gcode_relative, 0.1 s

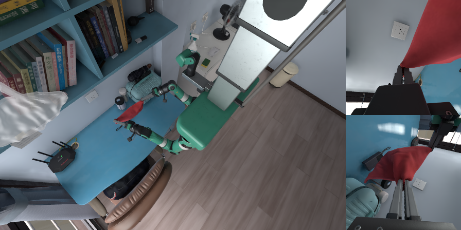R 459 127 1033, 47 76 -45, 7 48 87, 4. L 467 380 1031, 93 32 -18, -4 -39 -92, 3. Base. Camera -55 499 2092, 23 -37 -90, -74 -66 8

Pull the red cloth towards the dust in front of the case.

T1 G91 G1 X-0.1 Y-0.4 Z0.0 A-0.2 B-1.6 C0.6 S0.6
T2 G91 G1 X-0.4 Y1.0 Z-0.6 A0.1 B-0.1 C-0.5 S0.0
